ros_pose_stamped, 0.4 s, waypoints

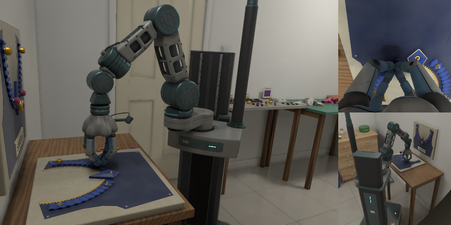R 454 -231 50, 0 0 -100, 100 -1 0, 8, tips 0 -14 156, 11 0 156, 0 13 156, -14 0 155. Base. Camera 1093 221 400, -92 -32 -22, -34 94 6
pose: {position: {x: 0.4538, y: -0.2309, z: 0.0501}, orientation: {x: -0.712, y: -0.702, z: 0.000, w: 0.002}}
gripper: {position: 0.0078}
thumb: {thumb_x: 0.0000, thumb_y: -0.0142, thumb_z: 0.1561}
index: {index_x: 0.0115, index_y: 0.0000, index_z: 0.1563}
middle: {middle_x: 0.0000, middle_y: 0.0126, middle_z: 0.1565}
ring: {ring_x: -0.0138, ring_y: 0.0000, ring_z: 0.1555}
base: {forward: 0.0000, left: 0.0000, turn_left: 0.000}

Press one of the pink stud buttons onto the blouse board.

pose: {position: {x: 0.4527, y: -0.2312, z: 0.0576}, orientation: {x: -0.712, y: -0.702, z: 0.000, w: 0.002}}
gripper: {position: 0.0398}
thumb: {thumb_x: 0.0000, thumb_y: -0.0315, thumb_z: 0.1572}
index: {index_x: 0.0325, index_y: 0.0000, index_z: 0.1571}
middle: {middle_x: 0.0000, middle_y: 0.0326, middle_z: 0.1575}
ring: {ring_x: -0.0334, ring_y: 0.0000, ring_z: 0.1569}
